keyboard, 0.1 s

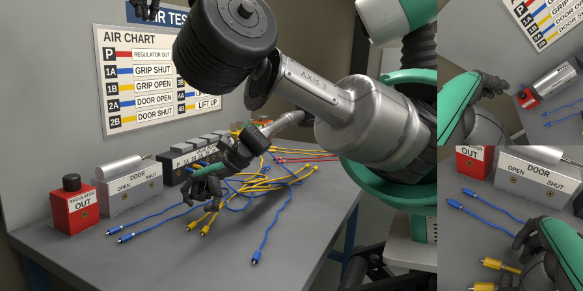R -50 362 713, -21 93 -30, -82 0 57, 20, tips 17 23 107, 17 72 108, 6 43 74, -10 41 66, -22 39 60. L -87 -84 645, 0 100 0, 83 0 -56, 96, tips 15 12 123, 21 -106 124, 4 -106 125, -13 -107 122, -28 -104 102. Base. Camera 404, 0 27 96, 100 0 0

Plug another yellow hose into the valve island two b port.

R> a6 f1 z2 thumb 0 -3 0 index 0 2 0
